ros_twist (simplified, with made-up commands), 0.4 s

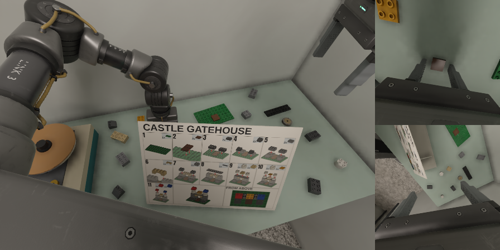R 470 -199 405, 0 0 -100, 99 15 0, 110. L 484 198 17, 0 0 -100, 36 -93 0, 54. Base. Camera 120 16 625, 56 13 -82, 23 -97 0

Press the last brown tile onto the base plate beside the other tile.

right_twist: {linear: {x: 0.000, y: 0.000, z: 0.000}, angular: {x: 0.00, y: 0.00, z: 0.00}}
right_gripper: {position: 0.110}
left_twist: {linear: {x: -0.001, y: 0.000, z: -0.001}, angular: {x: 0.00, y: 0.00, z: 0.00}}
left_gripper: {position: 0.017}
cmd_vel: {linear: {x: 0.000, y: 0.000}, angular: {z: 0.000}}
